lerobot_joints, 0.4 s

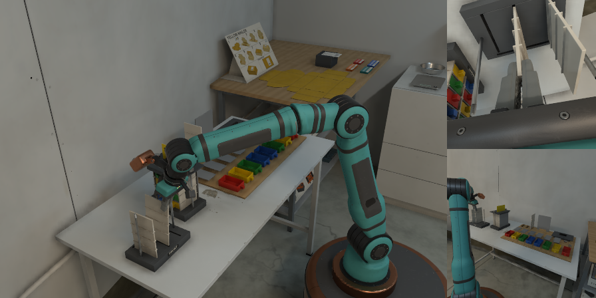R joints -27 13 87 -13 65 52, 784 312 197, 33 -7 -94, 36 93 6, 4. Base. Camera 350 1400 1045, 18 -86 -48, -98 -20 -2
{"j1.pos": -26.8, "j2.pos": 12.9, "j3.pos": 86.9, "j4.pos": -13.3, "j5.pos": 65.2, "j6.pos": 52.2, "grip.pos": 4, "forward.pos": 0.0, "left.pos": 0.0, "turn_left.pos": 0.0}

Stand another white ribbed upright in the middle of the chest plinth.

{"j1.pos": -26.6, "j2.pos": 12.7, "j3.pos": 87.5, "j4.pos": -13.3, "j5.pos": 64.6, "j6.pos": 52.2, "grip.pos": 0, "forward.pos": 0.0, "left.pos": 0.0, "turn_left.pos": 0.0}
